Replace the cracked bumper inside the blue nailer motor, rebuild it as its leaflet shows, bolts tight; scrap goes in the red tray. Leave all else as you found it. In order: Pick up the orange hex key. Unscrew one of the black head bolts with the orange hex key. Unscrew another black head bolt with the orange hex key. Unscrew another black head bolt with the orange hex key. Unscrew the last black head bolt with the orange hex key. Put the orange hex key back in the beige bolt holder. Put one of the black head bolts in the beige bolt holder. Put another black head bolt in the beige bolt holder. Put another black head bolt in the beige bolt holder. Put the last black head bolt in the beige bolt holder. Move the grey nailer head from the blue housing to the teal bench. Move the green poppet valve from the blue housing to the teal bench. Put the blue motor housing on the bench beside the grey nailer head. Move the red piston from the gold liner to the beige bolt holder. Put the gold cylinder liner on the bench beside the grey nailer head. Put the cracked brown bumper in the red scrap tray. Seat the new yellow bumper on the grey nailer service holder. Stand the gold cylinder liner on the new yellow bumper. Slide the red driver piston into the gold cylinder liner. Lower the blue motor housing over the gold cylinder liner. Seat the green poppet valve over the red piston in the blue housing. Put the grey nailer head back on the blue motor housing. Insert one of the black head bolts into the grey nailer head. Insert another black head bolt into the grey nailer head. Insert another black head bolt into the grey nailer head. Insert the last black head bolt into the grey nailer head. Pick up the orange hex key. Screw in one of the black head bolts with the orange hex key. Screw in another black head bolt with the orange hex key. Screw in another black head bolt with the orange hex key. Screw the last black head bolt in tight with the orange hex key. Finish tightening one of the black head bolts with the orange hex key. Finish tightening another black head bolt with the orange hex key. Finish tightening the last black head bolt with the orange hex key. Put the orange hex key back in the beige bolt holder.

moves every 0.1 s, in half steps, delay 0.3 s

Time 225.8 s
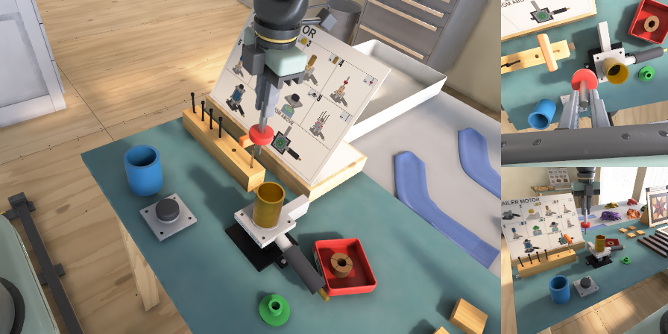C545 R517594374500600500550500414013e463507309

R511518464498492500500
R504524486e512504490
R502516498e512504494
Re504502498
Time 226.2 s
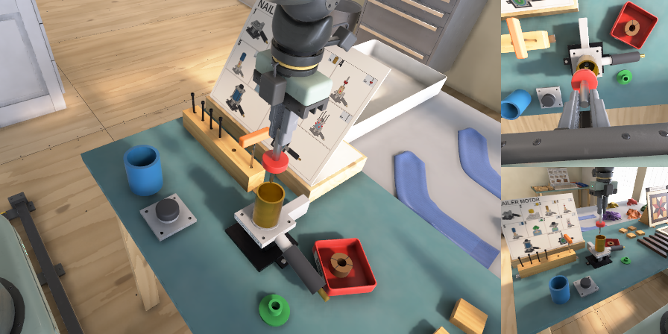C545 R522595358500600500561500421013e460504301

hold
hold
R500508502
R500520502500498502500
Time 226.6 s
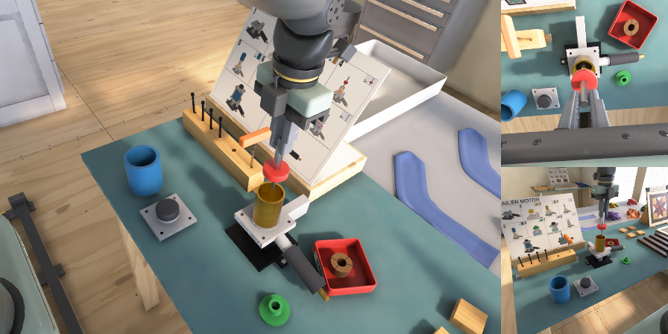C545 R523598357500600500561500421013e462505299

R500538502
R502548500500500500500
R500546500
R500538500
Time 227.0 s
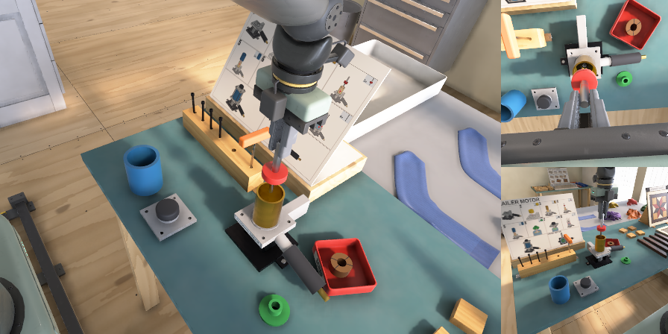C545 R523601358499600500562500421013e463506300

R500524500
R500516500
hold
hold
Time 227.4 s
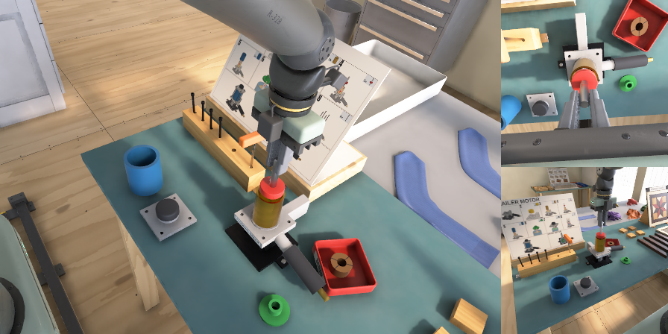C545 R523610358499600500562500421013e467508301

hold
R500508500
R500520500
R500536500
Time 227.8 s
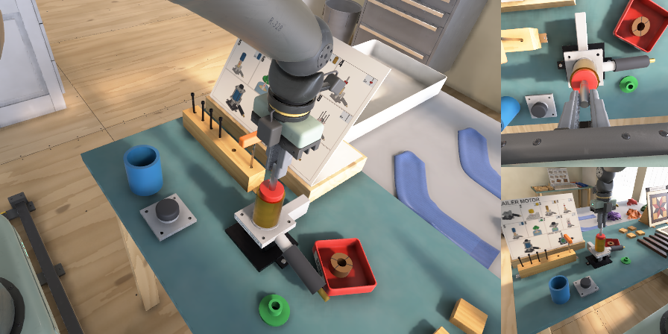C545 R523612358499600500562500421013e468509301

R500548500
R500546500
R500534500
R498522500
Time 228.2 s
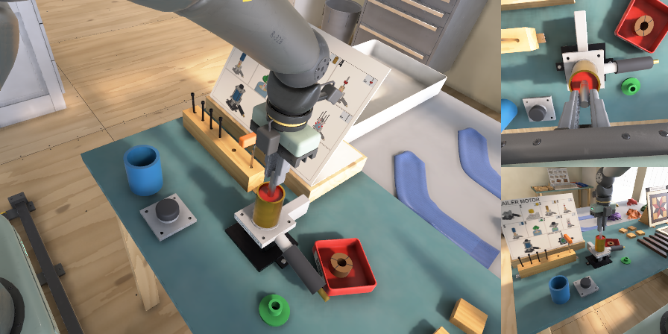C545 R523618357499600500562500421013e470510302

R500514500500500500521
R500508500
hold
hold
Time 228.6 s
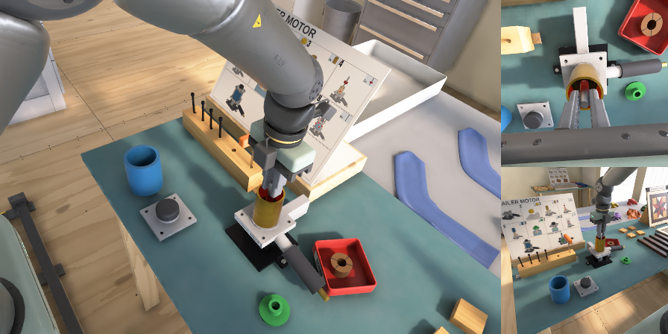C545 R523625358499600500562500421013e474513304

R500496500
R500484500
R500470500
R496448502
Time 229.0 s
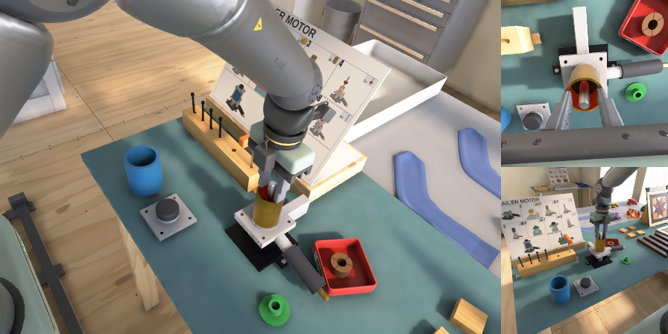C545 R523626358499600500562500421034e474513304

R488436506500500500540
R464456519500500500540e468478497
R441488532500500500540e472484507
R423510542500500500527e474486519
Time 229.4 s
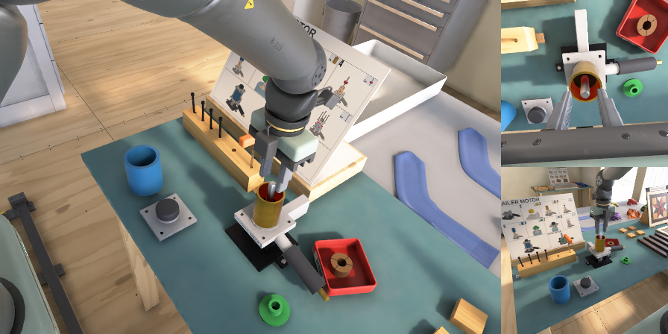C545 R522617358499600500562500421034e471511303

R411520548e475488525
R407524548
R407526548
R407524548
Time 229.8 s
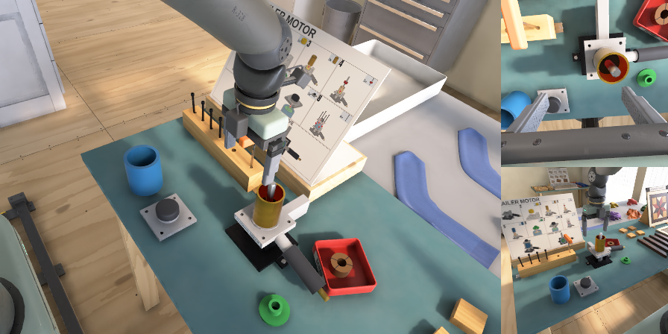C545 R508615365500600500562500421100e464506304

R407524548
R407524548
R409524548
R409524550
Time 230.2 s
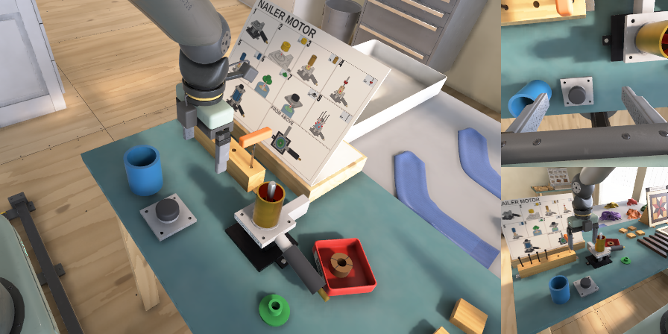C545 R487620376500600500562500421100e459505311

R409526548e491512544
R417530544e493514544
R429534538e495516546
R457534523
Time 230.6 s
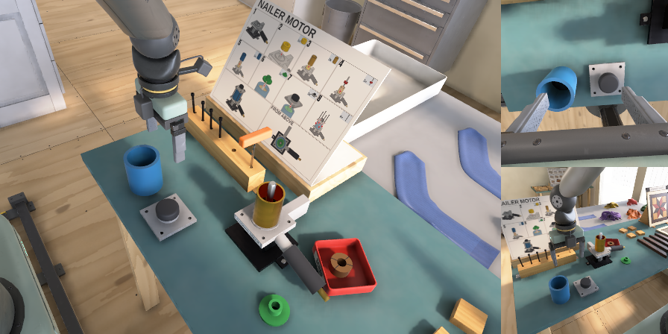C545 R467626386500600500562500421100e455505320

R482530510
R498518502
R500506500
hold
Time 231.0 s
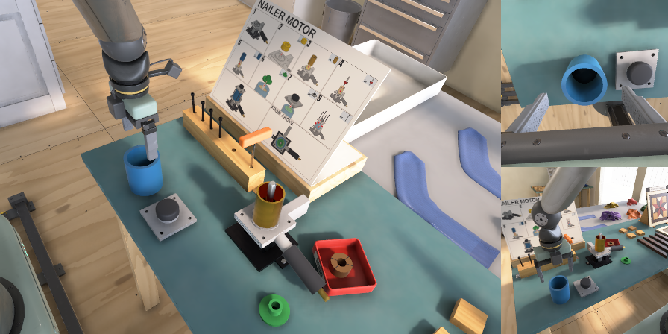C545 R454633393500600500562500421100e454509329

hold
R500514498
R500532496
R500554498
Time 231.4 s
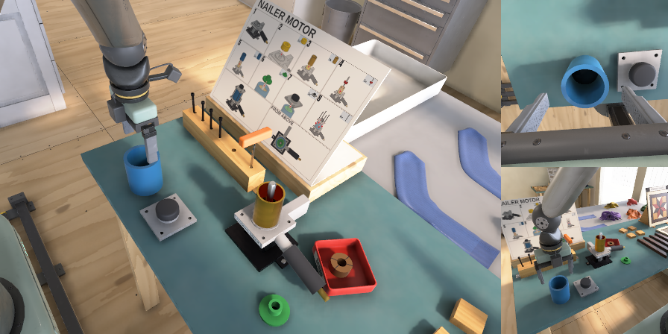C545 R454635393500600500562500421100e454510331

R500564500
R498554500
R500534498
R500514498
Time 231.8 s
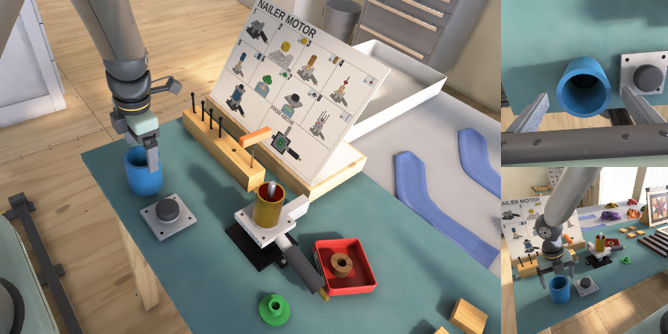C545 R454643392499600500562500421100e456513335

R500504500
hold
R500500500500500500460
R500500500500500500460
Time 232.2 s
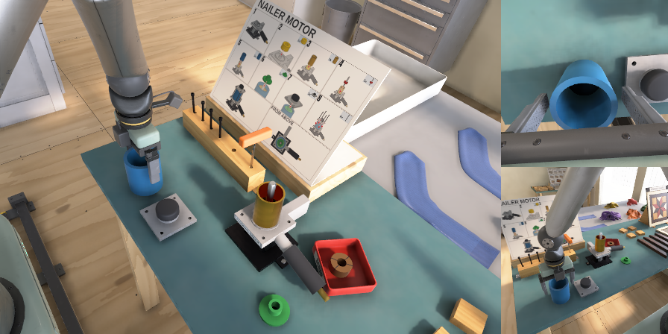C545 R454650392500600500562500421100e457517340

R500500500500500500460
R500500500500500500490
R500492500500500498490
R500480500500500500490
R500454502500500500500
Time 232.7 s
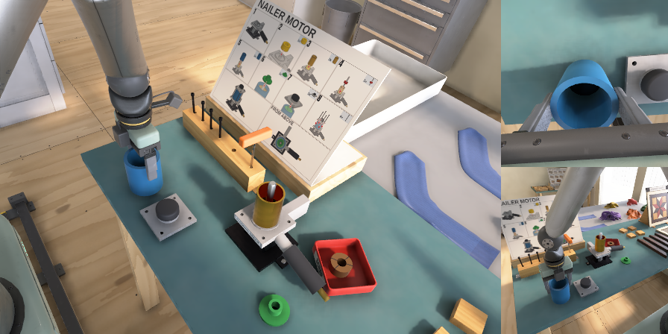C545 R454650392500600500562500421078e457517340

R502426500
R512412494e486462440
R534416483
R555430473
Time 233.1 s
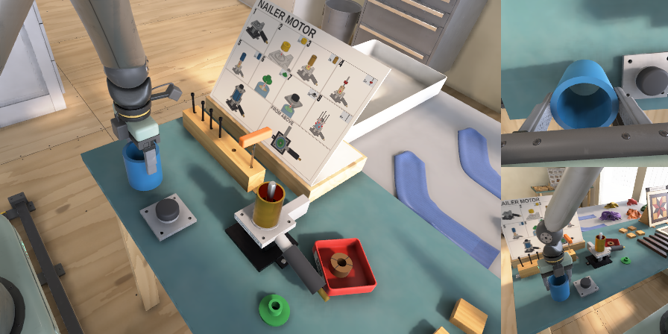C545 R454643392500600500562500421078e456514337

R571442462
R581452456
R585454456
R585454456
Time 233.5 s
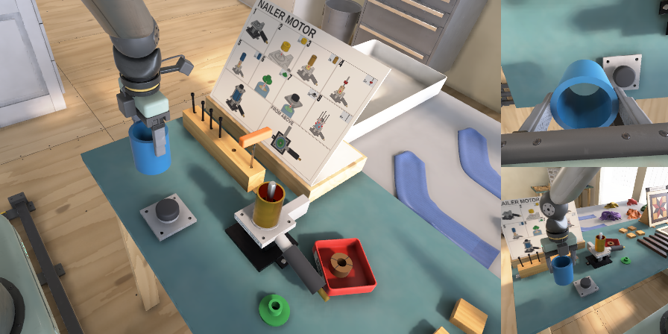C545 R463626388500600500562500421078e454507324

R583454456
R585456456
R583454456e509498466
R583454456
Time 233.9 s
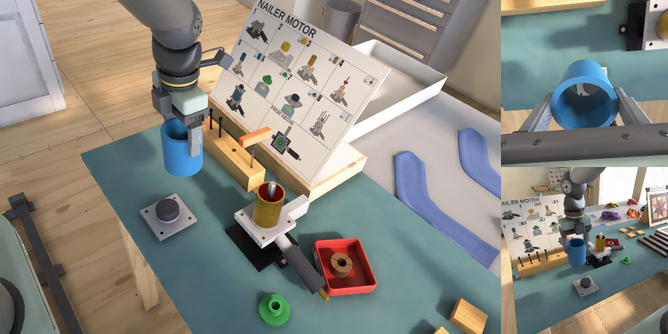C545 R481616378500600500562500421078e454503313

R585454456
R585456458
R585460456
R579470458
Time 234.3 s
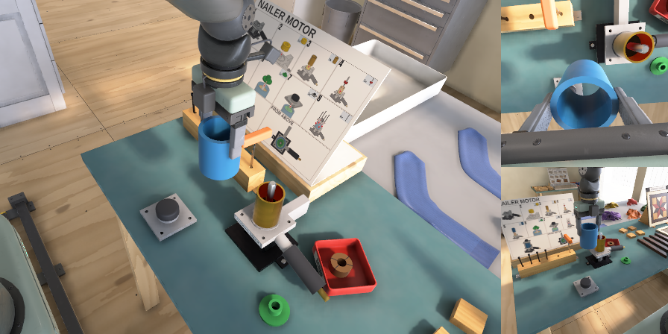C545 R500606369500600500562500421078e455502305

R567484464
R547502475
R524518487
R506520498
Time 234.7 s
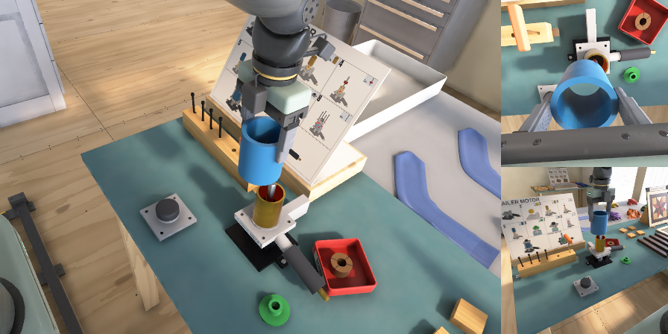C545 R518599360500600500562500421078e459504301

hold
hold
hold
R498510500
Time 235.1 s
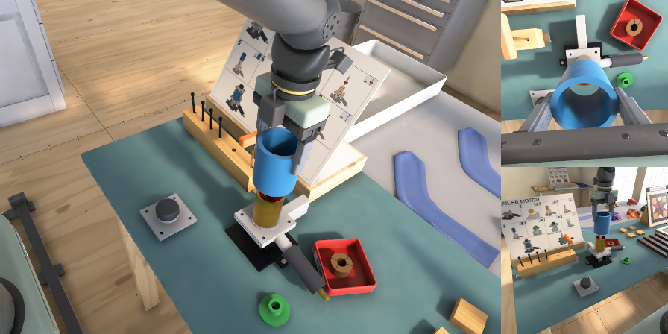C545 R523603357500600500562500421078e463506301

R498526500500500502500
R500548500
R502568500e534522503
R500580500e540526505
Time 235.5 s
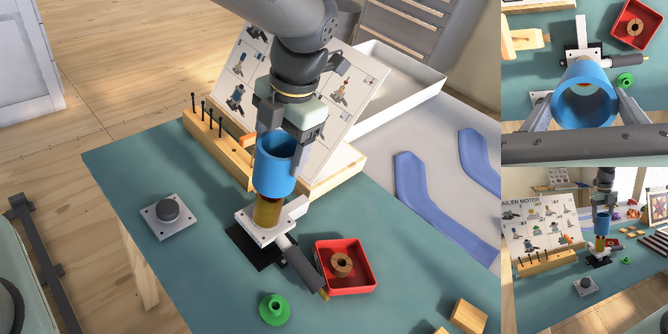C545 R522604357500600500562500421078e464506301

R498580500
R498566502
R498550500
R500530500
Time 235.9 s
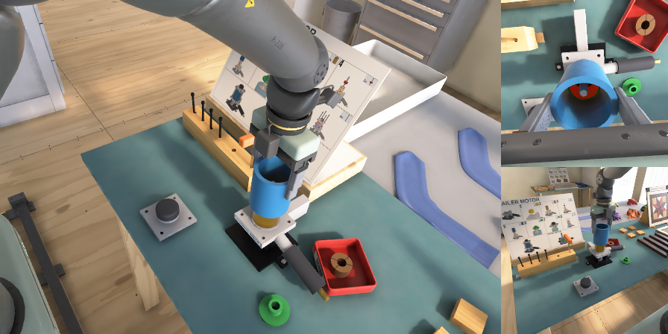C545 R523620357499600500562500421078e471511302

R500518500
hold
R500500500
hold
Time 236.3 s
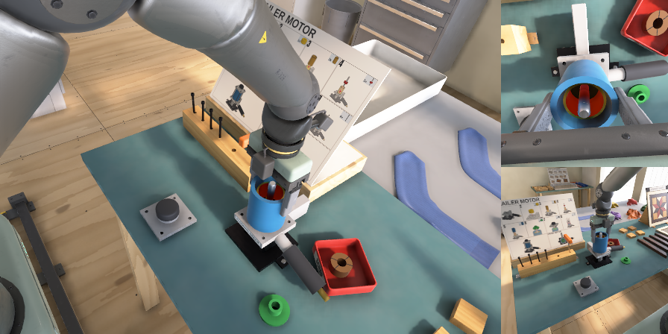C545 R522630358499600500562500421078e476515304

hold
R500500500500500500522
hold
hold
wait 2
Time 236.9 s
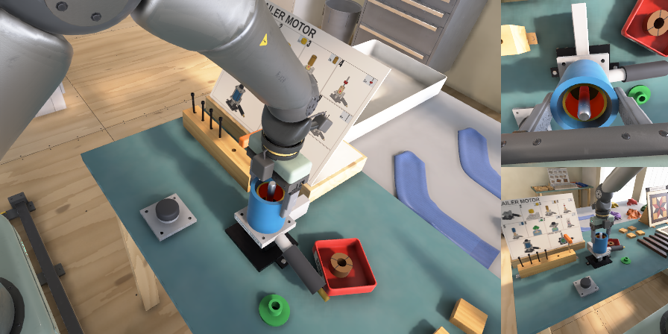C545 R522631358499600500562500421083e476515305

R500488500
R500470500
R500444498
R500424496500500500460
R502430486500500500460
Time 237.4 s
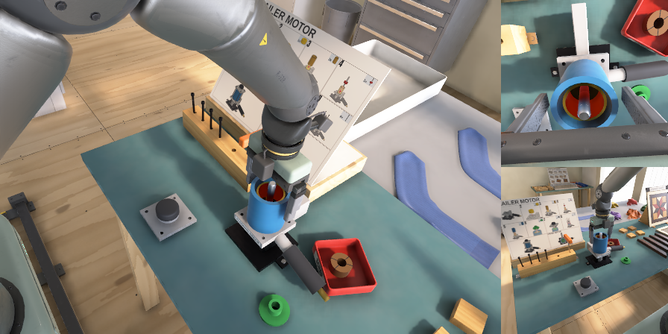C545 R523630358499600500562500421100e476515305

R503450472500500500462
R507486446
R508516422
R512536410e501500458
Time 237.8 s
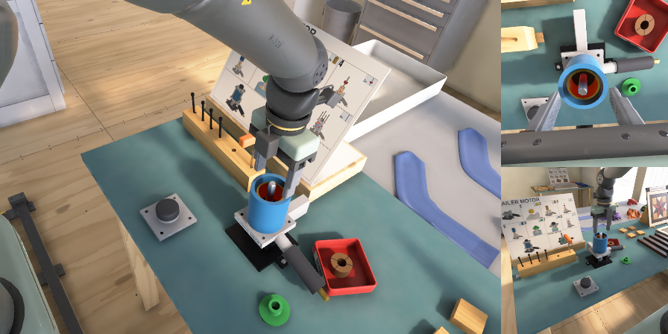C545 R523616356500600500562500421060e469509302

R512546410
R510560420
R508574432
R507586442
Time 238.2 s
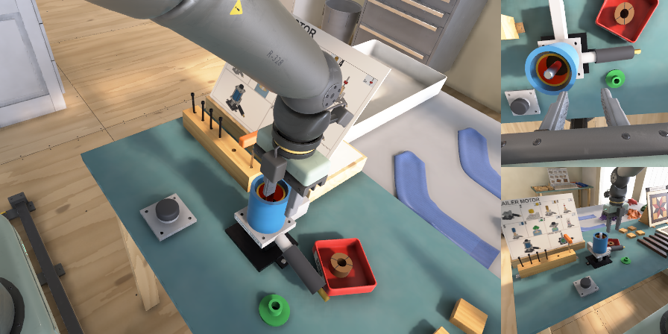C545 R525618341500600500562500421044e467507294

R505590450
R505588460
R505580470500500498500
R502560482
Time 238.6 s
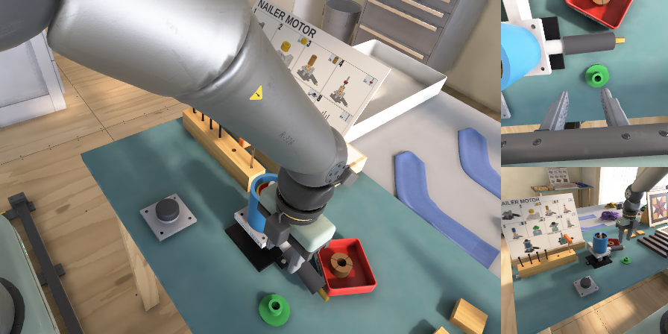C545 R527633325499600500562500421044e473512289

R500538492
R500518498
hold
hold
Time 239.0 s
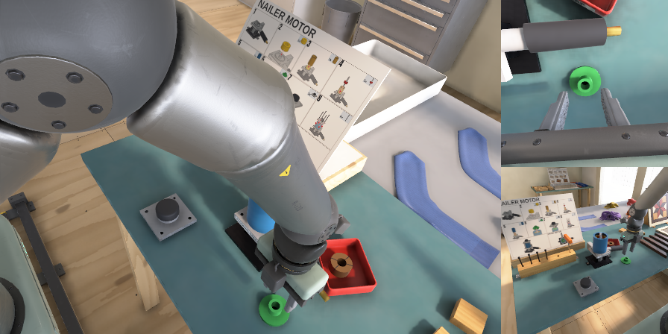C545 R528650318500600500562500421044e482519288

hold
hold
R500508500
R500520500
R500532500
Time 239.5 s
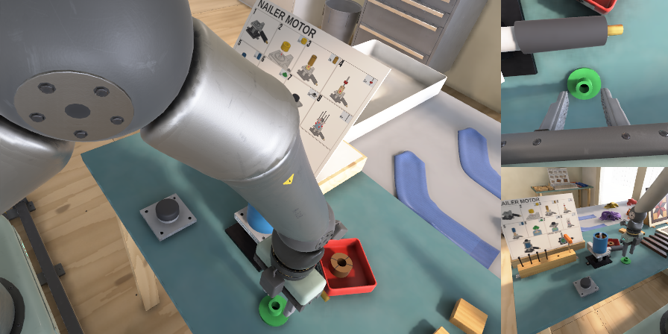C545 R528653318500600500562500421044e483521289

R500538502e522524503
R500532502
R500520500
R500508500
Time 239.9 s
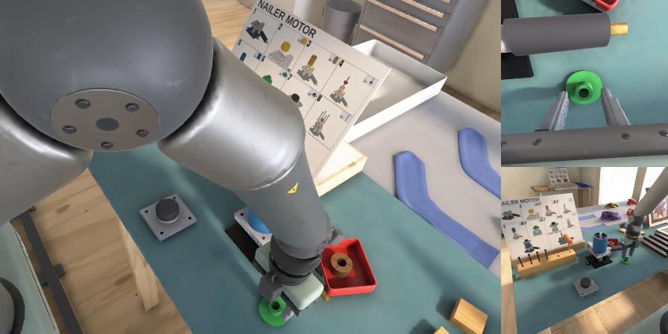C545 R528658318500600500562500421044e486523290

hold
hold
R498500500500500500460
R498500500500500500460
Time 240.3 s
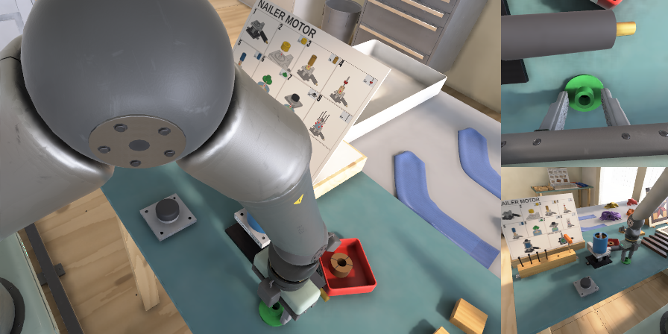C545 R528662318500600500562500421044e489526290

R500500500500500500474
hold
R500492500
R500478500
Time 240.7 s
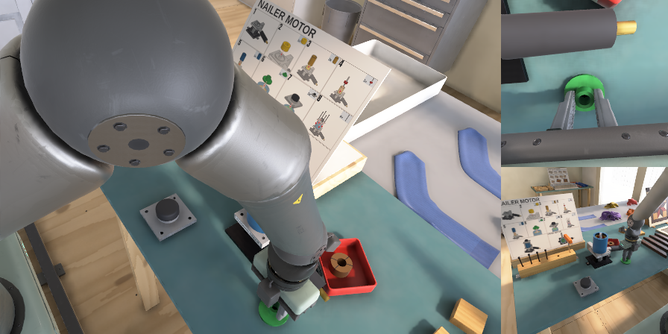C545 R527662318500600500562500421025e488526291

R500454500
R500426500
R498406510
R497402528
R495406546
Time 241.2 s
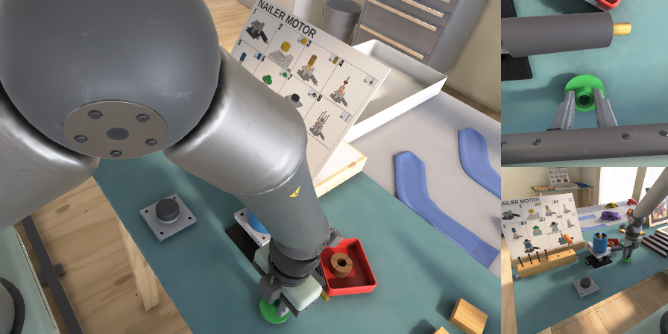C545 R528657318500600500562500421025e486523289

R493410558
R492412566e462472517
R492416570
R492426576
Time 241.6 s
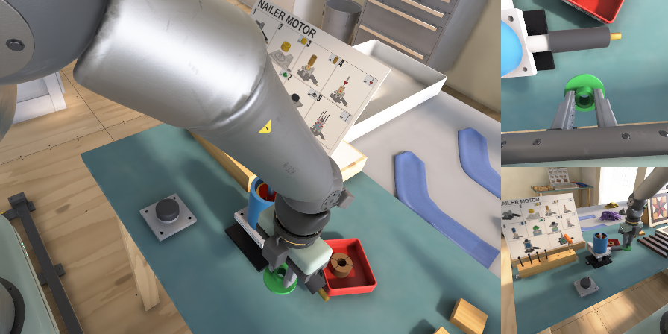C545 R527636324500600500562500421025e474512289

R490440588
R490460588
R492480578
R495500556
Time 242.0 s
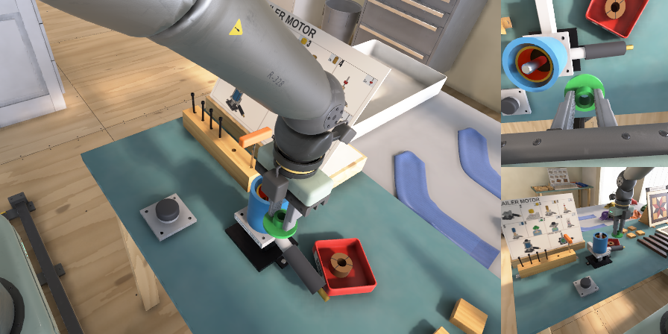C545 R525617339500600500562500421025e466507294

R497518530
R498522510
R500512502
hold
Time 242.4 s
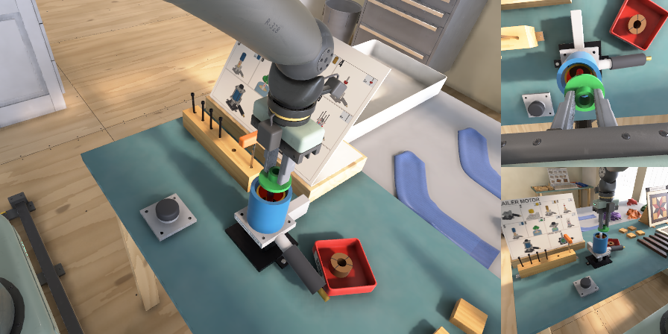C545 R523612356500600500562500421025e467508301

hold
R500508500
R502518502
R502528502
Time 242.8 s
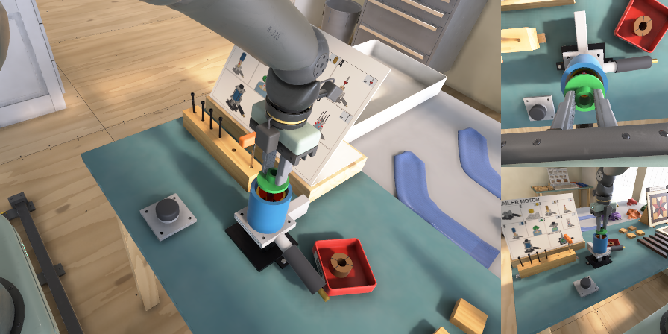C545 R522615357500600500562500421025e469509302

R500532500
R500528500
R500520500
R500510500
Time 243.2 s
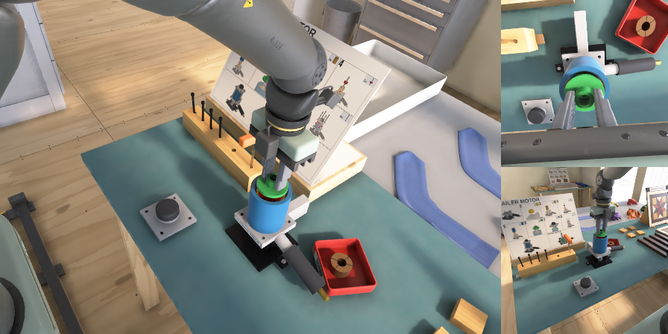C545 R523620358500600500561500421025e470511303

R500504500
R500502500
hold
R500502500500500500519
hold
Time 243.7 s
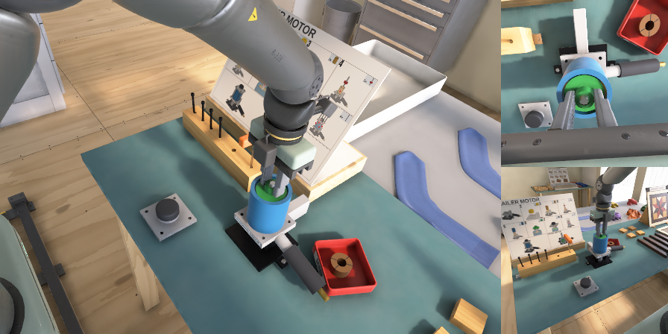C545 R523623358500600500562500421025e472512304

hold
hold
R500498500
R500488500
R500474500502500500528e490492488
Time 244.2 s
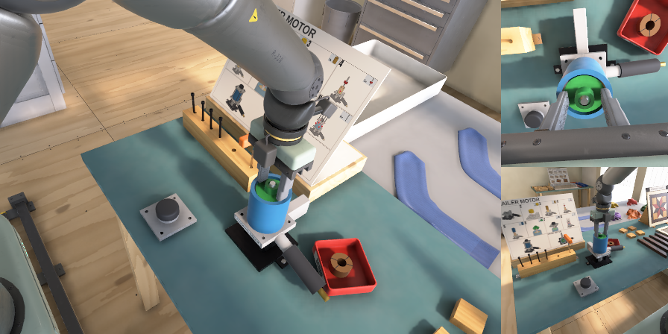C545 R523623358500600500562500421044e472512304

R494456502e482484486
R486450502500500500500e472478491
R462470509e468480499
R440502512
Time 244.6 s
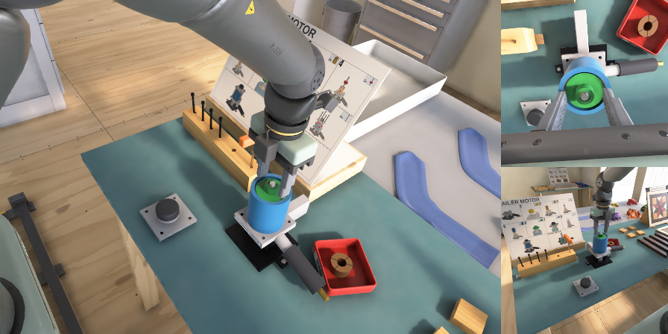C545 R522619358500600501562501421065e471511302

R424526516
R414538518
R412548520
R414552518
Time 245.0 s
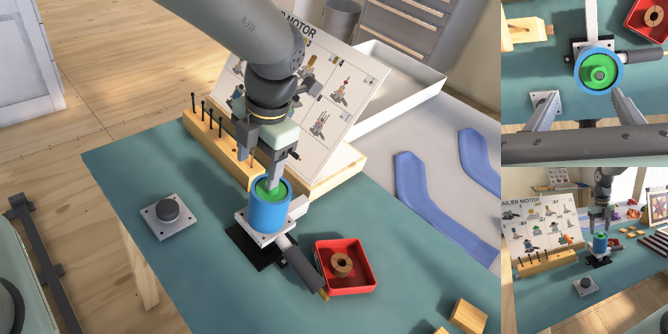C545 R513615360500600501562500421072e465507302

R418558516
R420560516
R422562518
R424562516
